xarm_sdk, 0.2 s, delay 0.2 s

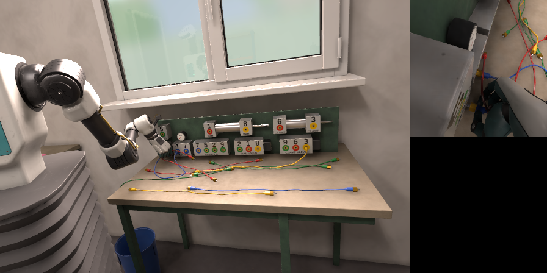R 540 -395 38, 51 12 -85, -53 -73 -43, 1, tips 17 34 106, 19 56 108, 6 45 63, -10 43 56, -22 42 51. Base. Camera -686 -406 478, 94 -17 -29, -22 -96 -14
arm.set_servo_cartesian([540.1, -395.1, 37.6, -153.4, -18.0, -44.5])
arm.set_gripper_position(7)
arm.move_thumb(16.8, 34.4, 106.3)
arm.move_index(19.0, 55.8, 108.0)
arm.move_middle(6.3, 44.7, 62.8)
arm.move_ring(-10.2, 43.3, 56.1)
arm.move_little(-21.8, 41.8, 51.0)
base.move(0.0, 0.0, 0.0)

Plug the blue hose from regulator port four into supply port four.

arm.set_servo_cartesian([549.1, -399.3, 42.5, -154.1, -16.1, -48.9])
arm.set_gripper_position(0)
arm.move_thumb(21.9, 62.9, 85.8)
arm.move_index(24.9, 29.8, 86.5)
arm.move_middle(6.3, 45.2, 62.3)
arm.move_ring(-10.4, 43.4, 56.0)
arm.move_little(-21.8, 41.8, 50.5)
base.move(0.1, -0.1, 0.0)
